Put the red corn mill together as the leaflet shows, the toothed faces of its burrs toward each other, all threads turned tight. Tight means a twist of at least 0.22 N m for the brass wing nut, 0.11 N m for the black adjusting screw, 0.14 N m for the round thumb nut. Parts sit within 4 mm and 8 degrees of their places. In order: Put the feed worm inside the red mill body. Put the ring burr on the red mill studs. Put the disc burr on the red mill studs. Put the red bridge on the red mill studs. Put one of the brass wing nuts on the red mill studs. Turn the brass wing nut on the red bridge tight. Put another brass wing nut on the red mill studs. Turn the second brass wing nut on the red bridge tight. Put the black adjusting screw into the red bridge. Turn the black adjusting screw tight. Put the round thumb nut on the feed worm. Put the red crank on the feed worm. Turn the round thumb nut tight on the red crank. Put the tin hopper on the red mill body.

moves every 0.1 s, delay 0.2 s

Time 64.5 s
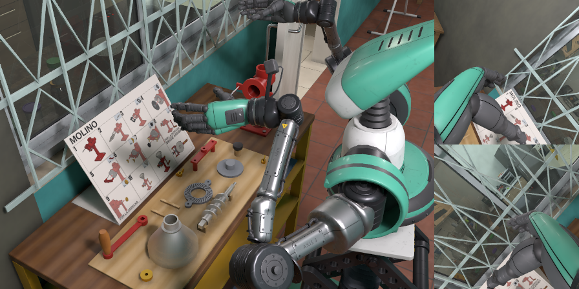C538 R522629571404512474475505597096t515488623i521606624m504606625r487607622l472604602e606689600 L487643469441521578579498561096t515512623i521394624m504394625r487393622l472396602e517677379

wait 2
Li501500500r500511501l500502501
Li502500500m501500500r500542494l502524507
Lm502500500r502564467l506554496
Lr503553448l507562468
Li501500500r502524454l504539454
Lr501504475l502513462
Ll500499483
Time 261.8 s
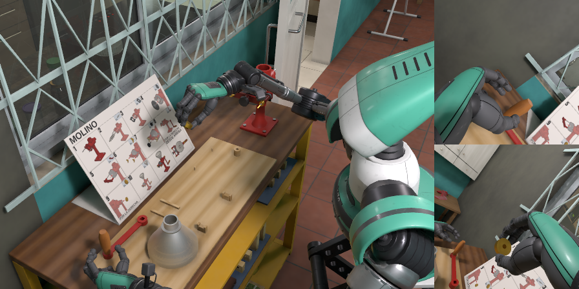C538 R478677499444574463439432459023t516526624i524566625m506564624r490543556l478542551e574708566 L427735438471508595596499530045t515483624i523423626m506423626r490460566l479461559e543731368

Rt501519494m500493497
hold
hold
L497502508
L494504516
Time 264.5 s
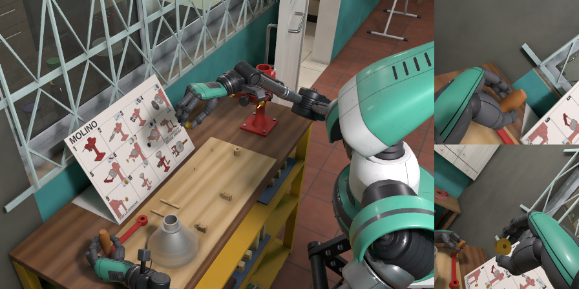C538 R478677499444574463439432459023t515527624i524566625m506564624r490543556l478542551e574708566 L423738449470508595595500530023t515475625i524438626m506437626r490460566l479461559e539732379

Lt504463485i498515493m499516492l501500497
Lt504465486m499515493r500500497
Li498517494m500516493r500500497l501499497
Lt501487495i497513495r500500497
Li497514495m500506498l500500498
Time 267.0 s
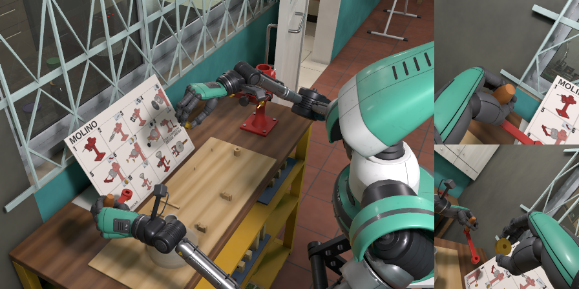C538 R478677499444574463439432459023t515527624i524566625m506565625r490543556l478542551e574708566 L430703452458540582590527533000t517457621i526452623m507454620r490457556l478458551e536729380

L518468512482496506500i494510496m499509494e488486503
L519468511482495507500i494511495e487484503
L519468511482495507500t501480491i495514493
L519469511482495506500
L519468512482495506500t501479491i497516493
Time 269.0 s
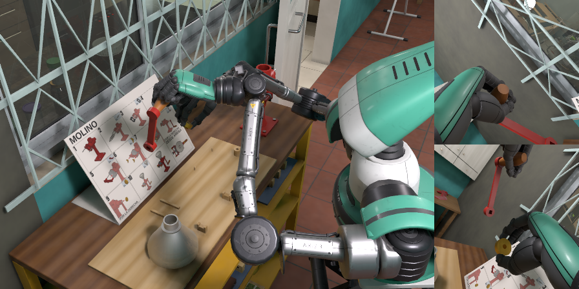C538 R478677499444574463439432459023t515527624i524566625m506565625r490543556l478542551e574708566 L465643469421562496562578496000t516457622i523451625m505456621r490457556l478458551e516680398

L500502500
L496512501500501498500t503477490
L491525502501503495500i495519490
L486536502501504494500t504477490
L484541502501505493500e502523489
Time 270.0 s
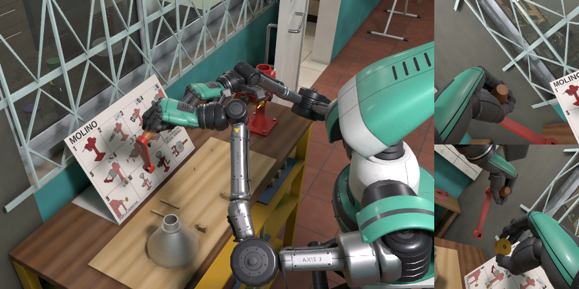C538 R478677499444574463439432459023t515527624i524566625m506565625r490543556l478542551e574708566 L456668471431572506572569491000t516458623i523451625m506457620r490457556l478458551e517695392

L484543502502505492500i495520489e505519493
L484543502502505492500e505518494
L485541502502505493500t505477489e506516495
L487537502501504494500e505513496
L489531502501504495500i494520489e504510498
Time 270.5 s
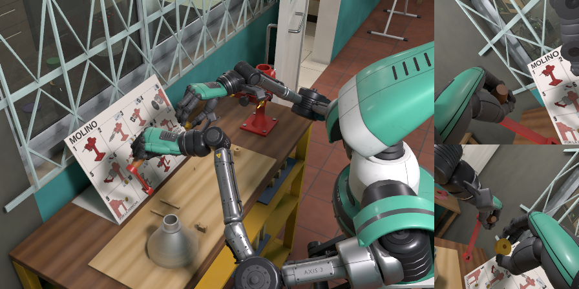C538 R478677499444574463439432459023t515527624i524566625m506565625r490543556l478542551e574708566 L448690473442581513579559486000t516458623i523452624m506457620r490457556l478458551e520704389

L491527502501503495500t505477490m499509494e503508499
L492522501501503496500t505478490i494521488
L492521501500502496500
L493520501500502497500t505477490
L494518501501502497500i494520489
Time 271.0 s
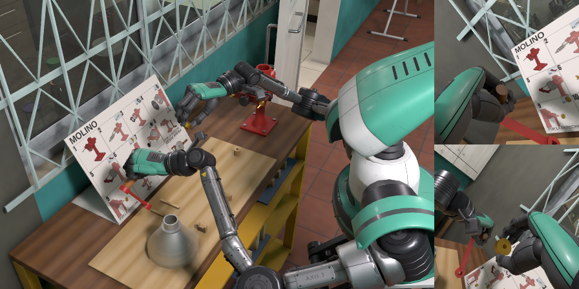C538 R478677499444574463439432459023t515527624i524566625m506565625r490543556l478542551e574708566 L443706474451585518583552482000t516458623i523452624m505457620r490457556l478458551e521708388

L495516501501502497500
L496509500
L499503500m499509493
hold
Lt506476489
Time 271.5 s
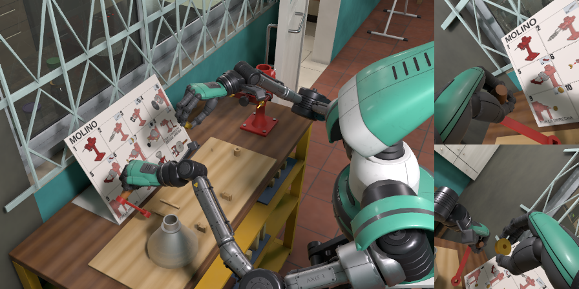C538 R478677499444574463439432459023t515527624i524566625m506565625r490543556l478542551e574708566 L440714474455587519585548480000t516458623i523452624m505457620r490457556l478458551e522710389

Rt504519494 Lm499509494
hold
L500501499500500499500
L499505498500498498500
L497508497499497497500
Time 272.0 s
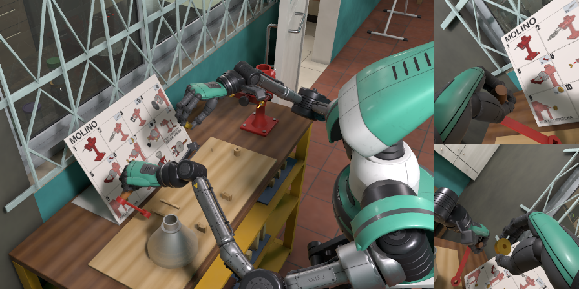C538 R478677499444574463439432459023t517527624i524566625m506564625r490543556l478542551e574708566 L440714474455587519585548480000t516458623i523452624m505457620r490457556l478458551e522710388

Rt501519494i498488496 L497509497499497496500
L496509495501497496500
L496507492504498495500
L492506487508499494500
L489506482512500491500
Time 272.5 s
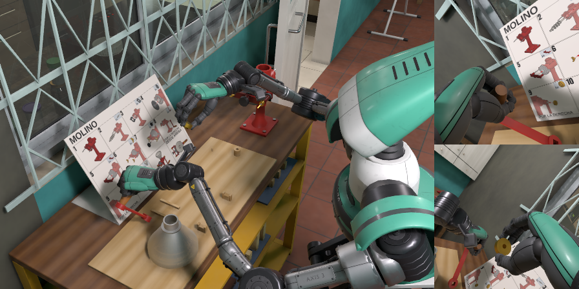C538 R478677499444574463439432459023t516526624i524566625m506564625r490543556l478542551e574708566 L438719473459590518589543485000t516458623i523452624m505457620r490457556l478458551e523711389

L487509480515500489500
L486511479516500489500e503503486
L486512479517500489500
L487513479517500488500m499508494
L488515481517500488500
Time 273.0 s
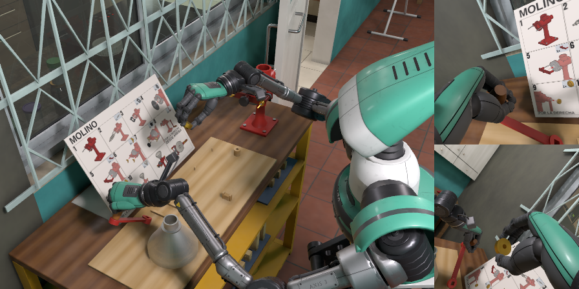C538 R478677499444574463439432459023t516526624i524566625m506564625r490543556l478542551e574708566 L433724465475589538595530493000t516458623i523452624m505457620r490457556l478458551e524713383

Rt501519494i498489497 L488518482517500488500
L489519483516499489500
L490518485515499490500
L493516489513500491500t507476489
L495513491511500493500
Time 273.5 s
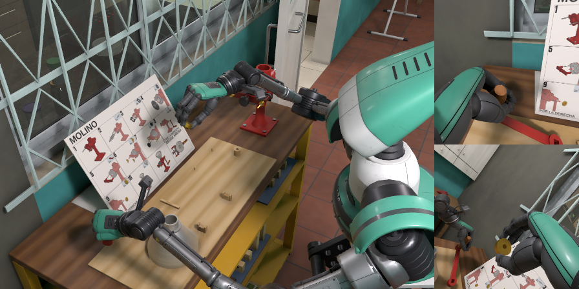C538 R478677499444574463439432459023t516527624i524566625m506564625r490543556l478542551e574708566 L427732457493577563599510499000t516458623i523452624m505457620r490457556l478458551e526716382

L496511493510500494500
L496511494509499494500
L497511495508500494500
L498510495507500495500
L499507497505500497500
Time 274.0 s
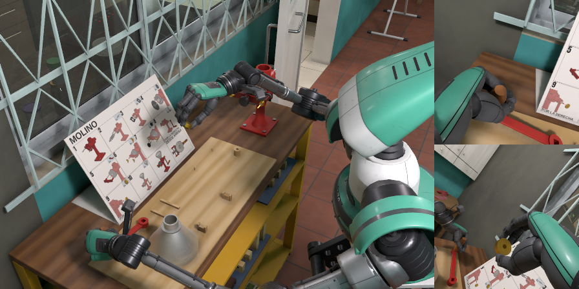C538 R478677499444574463439432459023t516527624i523566625m506564625r490543556l478542551e574708566 L424739453502563577600497500000t516458623i523452624m505457620r490457556l478458551e526717384

hold
hold
hold
Rt500519495 Lt503488495i497510495m500504497
Lt501500500i500501500m500501500
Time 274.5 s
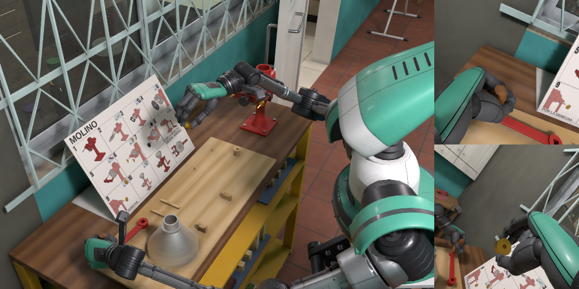C538 R478677499444574463439432459023t516527624i523566625m506564625r490543556l478542551e574708566 L424741453504560580600494499000t516458623i523452624m505457620r490457556l478458551e526717385

Lt500501500i500499500m500499500
Lt500501500i500499500m501498500
Lt500502500i500498500m500498500
Lt500503500i500498499m500497500
Lt499511501i500489500m501485503r500501504l500501503
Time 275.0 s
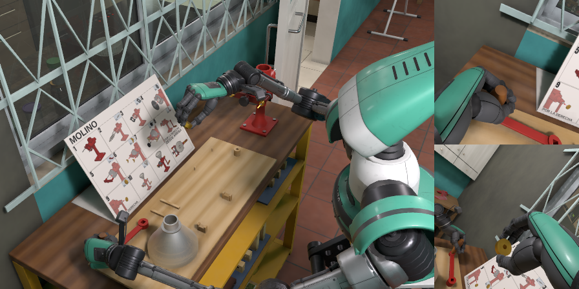C538 R478677499444574463439432459024t514526624i523565625m506564625r490543556l478542551e574708566 L424741453504560580600494500000t517460623i524449625m505455620r490457556l478458551e526717385

L500500500500500499500t498518501i500483501m501479504
Rt503519494 Lt499520501i500480501m501475504r500502507l501502506
Lt499516500i499483500m500481502
Lt500507500m500488501r500500504l500500503
Li500495500r500500503l500500502
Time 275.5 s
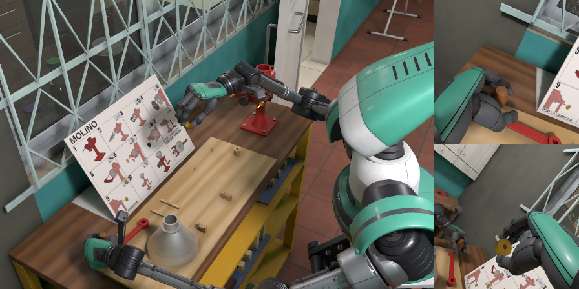C538 R478677499444574463439432459024t514526624i523565625m506564625r490543556l478542551e574708566 L424741453504560580600493500041t515482624i524427625m506427625r490459563l479461557e526717385

hold
hold
L500499498502499501500r500501502l501500501
L500497495506497502500
L500496492510494503500
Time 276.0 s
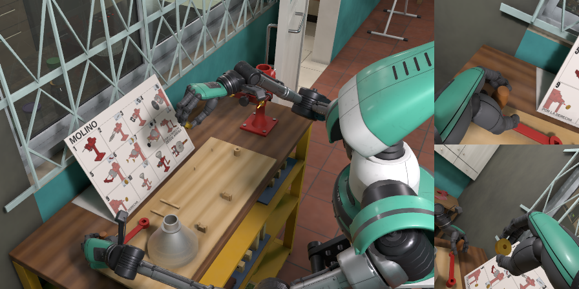C538 R478677499444574463439432459023t515526624i523566625m506564625r490543556l478542551e574708566 L424741453504559581600494500044t515483624i524424625m506424625r490459565l478461559e526717385

L500496491514492504500
L501497489516492504500
L501498488517491505500
L502499488516491505500
L503501489516491505500
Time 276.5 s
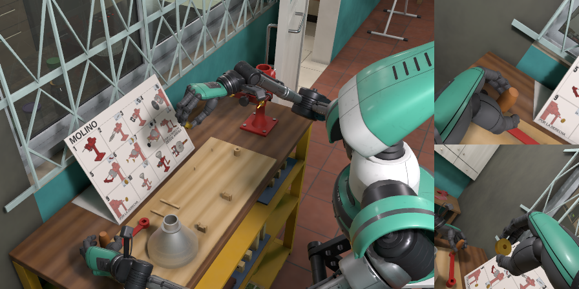C538 R478677499444574463439432459023t515526624i523566625m506564625r490543556l478542551e574708566 L423738448488536593599499513044t515483624i524424625m506424625r490460566l479460559e533726382

L503501491516492504500
L502502495514492504500
L502502499511494503500
L502502500509495502500
L501501500506497501500
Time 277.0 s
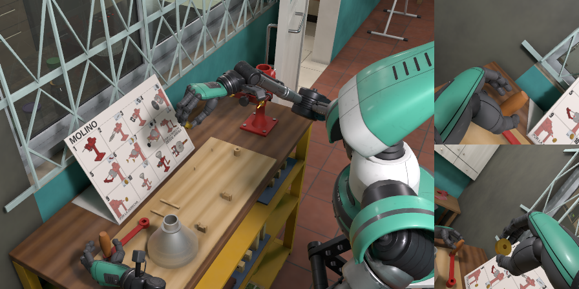C538 R478677499444574463439432459023t515526624i523566625m506564625r490543556l478542551e574708566 L424738445475514596597501525044t515483624i524424625m506424625r490460566l479460559e541735384

hold
hold
hold
Rt504519495 L501499502e499499496
L501498503e499498494
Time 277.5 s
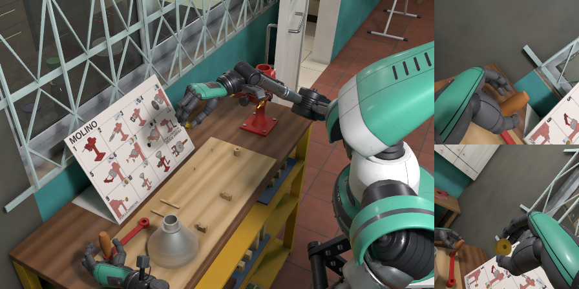C538 R478677499444574463439432459023t515526624i523566625m506564625r490543556l478542551e574708566 L424738445472508596596500528044t515483624i524424625m506424625r490460566l479460559e542736386

L501498502e499499496
Le500500499
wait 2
Rt501519494 Lt500497500i500503500m500503500
Lt500495500i500505500m500505500
Lt500495500i500505500
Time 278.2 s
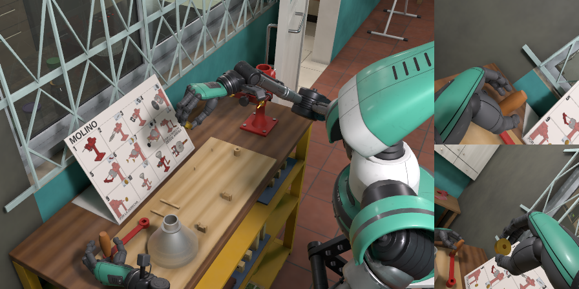C538 R478677499444574463439432459024t516526624i523566625m506564625r490543556l478542551e574708566 L424737446472508596596500528044t515483624i524424625m506424625r490460566l479460559e542736385

Lt500496500i500505500m500505500
Lt500496500i500505500m500505500
Lt500496500i500505500m500505500
Lt500496500i500505500m500505500
Lt500496500i500505500m500505500
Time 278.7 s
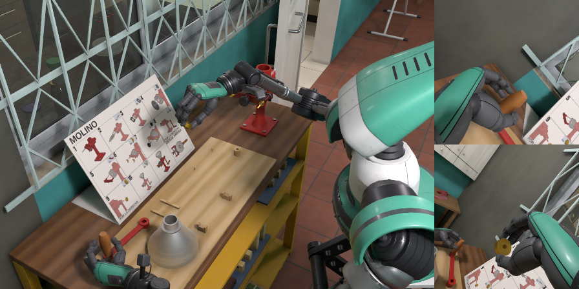C538 R478677499444574463439432459023t516526624i523566625m506564625r490543556l478542551e574708566 L424738446472508596596500528030t515477624i524431625m506431625r490460566l479460559e542736385

Lt500501500i500505500m500505500
L500500500t500495499i499503499m500502499r500500499
Lt501482495i499507497m500506497r500500497l500500499
Lt502470490i498511496m500510495l500500497
Lt503468488i498514495m499513494r500500497
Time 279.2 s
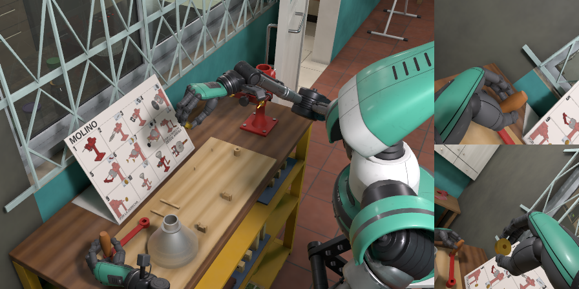C538 R478677499444574463439432459023t516526624i523566625m506564625r490543556l478542551e574708566 L424738446472508596596500528025t515476625i524436625m506436625r490460566l479460559e542736385

Li498515495m499514494r500500497
Lt503470489r500500497l501499498
Rt500519495 Lr500500497l501499498
Lr500500497l501499498
L500498500
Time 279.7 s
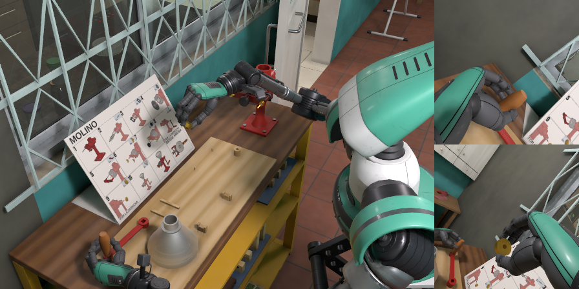C538 R478677499444574463439432459023t515526624i523566625m506564625r490543556l478542551e574708566 L424738446472508596596500528022t515473624i524436625m506436625r490460561l479460555e542736385

L500490500500500501500r500499497l500500498e498496491
L500481500e496494485
L500473499
L501470499499500501500r500499499l500499498
L502461500494500503500
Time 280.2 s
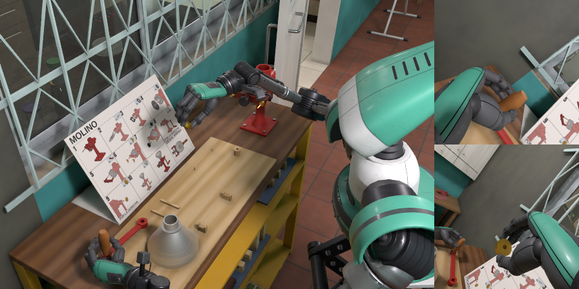C538 R478677499444574463439432459024t514526624i523565625m506564625r490543556l478542551e574708566 L424732446472509596596501528022t513473624i524437625m506436625r490459557l479459552e541734380

L504456502489500505500
Rt503520494 L505453503485499507500t507470489r499499499
L508454503484499508500
L510456504483498508500
L512458504483498508500
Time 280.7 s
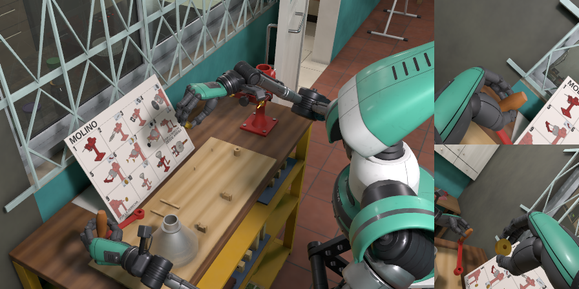C538 R478677499444574463439432459024t514526624i523565625m506564625r490543556l478542551e574708566 L426712446469524592595515528022t514473624i524437625m506436625r490458556l478458551e538730376

L514461505483498509500
L515462506482498509500
L517464507482497509500
L518465508483496509500
L519467510483496508500e491488500
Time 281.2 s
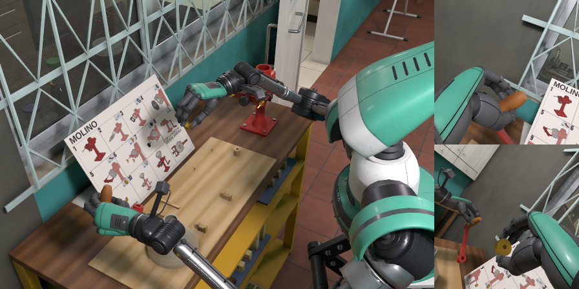C538 R478677499444574463439432459023t515526624i523565625m506564625r490543556l478542551e574708566 L432694448460546579590538524022t515473624i524437625m506436625r490458556l478458551e534726376

L519467511483496508500e489485501
L520468511483495508500e488485503
L520469513484494508500e487485506
L521469514484494508500
L521468514483493508500
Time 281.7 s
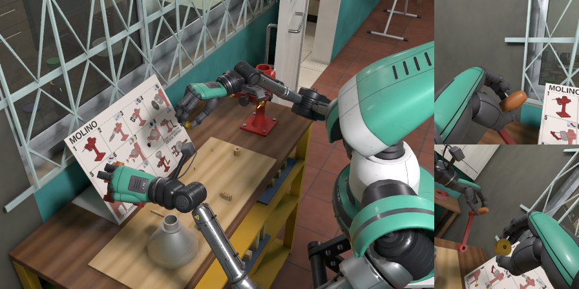C538 R478677499444574463439432459023t515526624i523565625m506564625r490543556l478542551e574708566 L440680452447559561582555518022t516473624i524437625m506436625r490458556l478458551e529720378

L522469515483493507500
L522468516483492507500
L522468517483492506500e484468516
L523467518483492506500e484461515
L523466519484491506500e484452513
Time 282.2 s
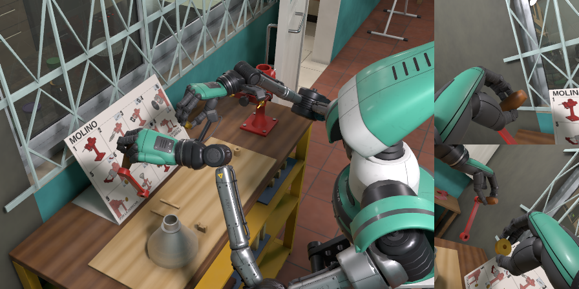C538 R478677499444574463439432459023t515526624i523565625m506564625r490543556l478542551e574708566 L452663459431565532571570509022t517474624i524437625m506437625r490458556l478458551e521707385

L524466519484491505500t502468488m500512495r500499499e487451516
L522467517485492504500e491456521
L520470516487493504500e495464524
L516475513490495503500
R500499500 L513480510492496502500
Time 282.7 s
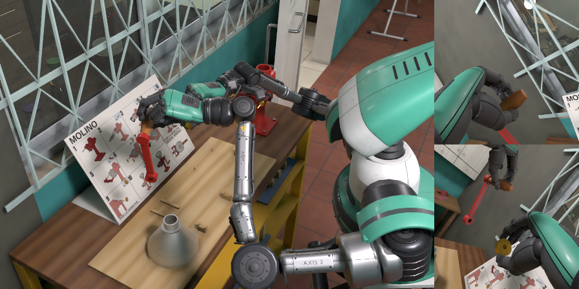C538 R478677499444574463439432459023t515526624i523565625m506564625r490543556l478542551e574708566 L462647466423563504563577499022t517474624i524437625m507437625r490457556l478458551e516686394

L507488505
hold
hold
hold
hold
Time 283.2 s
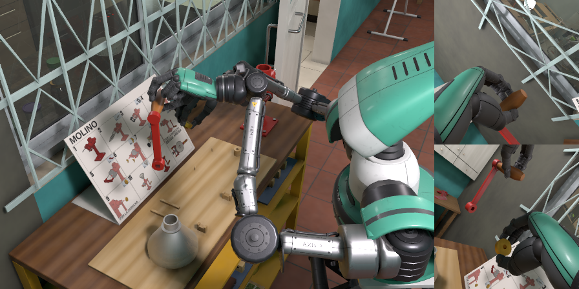C538 R478677499444574463439432459023t515526624i523565625m506564625r490543556l478542551e574708566 L465642469421562497562578496022t517474624i524437625m507437625r490457556l478458551e516680398

B500499500
B499496498
Lt501469488 B497492496
B496488494
B495483492
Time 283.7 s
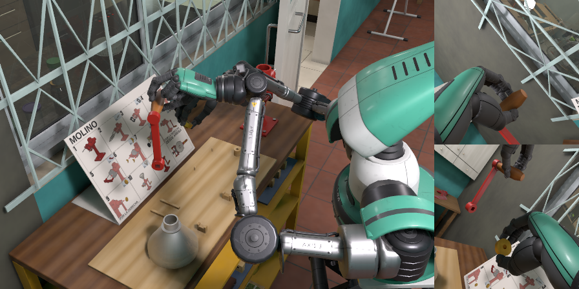C538 R478677500444574463438433459023t515526624i523565625m506564625r490543556l478542551e575708568 L466642470422562497562578495022t517474624i524437625m507437625r490457556l478458551e516680400

Rt504520495 B493478490
B491474488
B490471486
L503498501 B490467484
B488464482
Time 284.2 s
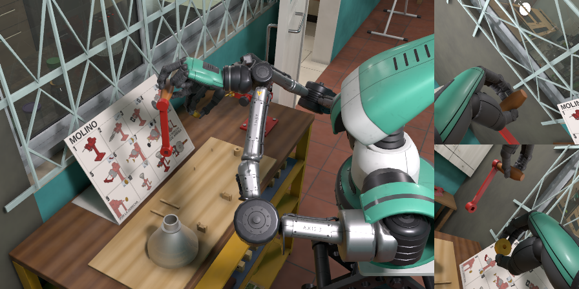C538 R486677519442574465437432462023t516526624i523566625m506564625r490543556l478542551e584708580 L472642489421562501562578493022t517474624i524437625m507437625r490457556l478458551e519680414

Rt501519494 B487461481
Lt500469488 B486458479
B485454478
B484452477
B483450476
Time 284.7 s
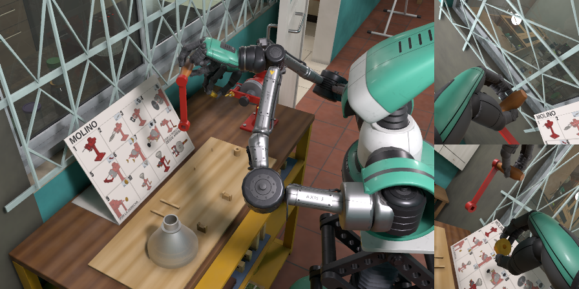C538 R498677544440574469434433466023t516526624i523566625m506564625r490543556l478542551e602708601 L483642515422562506561578489022t516474624i524437625m507437625r490457556l478458551e525680440

B483449475
B482447474
B482447474
B482446473
B482446473
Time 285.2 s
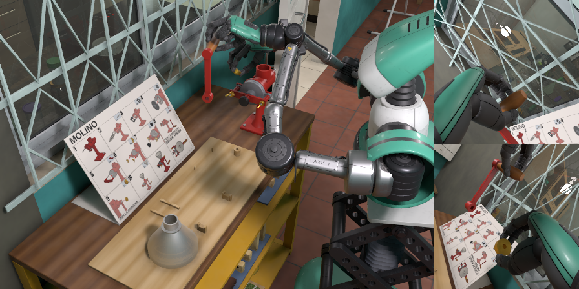C538 R519677579437574475432432472023t516526624i523566625m506564625r490543556l478542551e627708625 L501642552422562513560578483022t516474624i524437625m507437625r490457556l478458551e536680473

B482445473
B482446474
B482447475
B482448475
B483449475
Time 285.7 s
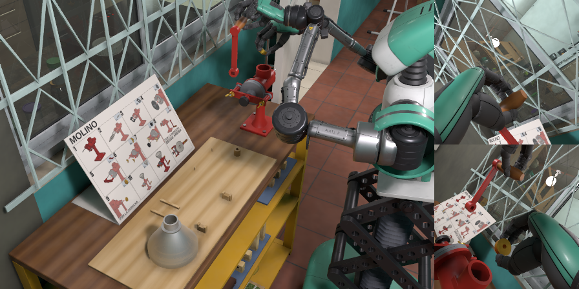C538 R546677616435574481429432479023t516526624i523566625m506564625r490543556l478542551e655708649 L525642591424562520558578477022t516474624i524437625m507437625r490457556l478458551e551680506

B484452476
B485454478
B486457479
Rt500519494 B487459480
B488462482
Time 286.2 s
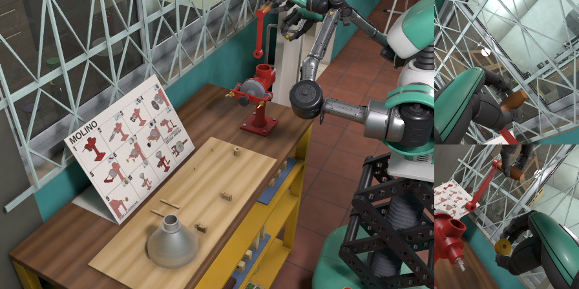C538 R567677641434574486428432485023t516526624i523566625m506564625r490543556l478542551e682708668 L545642617426562526556578473022t516474624i524437625m507437625r490457556l478458551e566680533

Li498513496 B488465484
B490469485
B491474486
B493478489
B494482491
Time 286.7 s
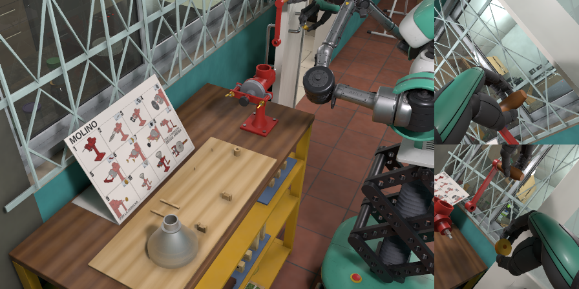C538 R586676659433574490427432489023t514526624i523565625m506564625r490543556l478542551e701708680 L562642637427562530554578470022t516473624i524437625m507437625r490457556l478458551e578680552

B496485493
B497490495
Rt503519495 B498494498
hold
hold
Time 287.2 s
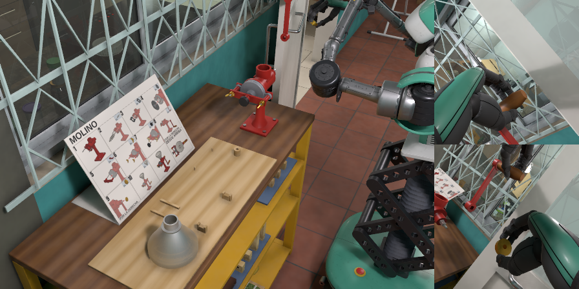C538 R593677666433574491427432491023t514526624i523565625m506564625r490543556l478542551e709708684 L569642645428562532554578469022t516473624i524437625m507437625r490457556l478458551e583680559

hold
hold
hold
hold
hold
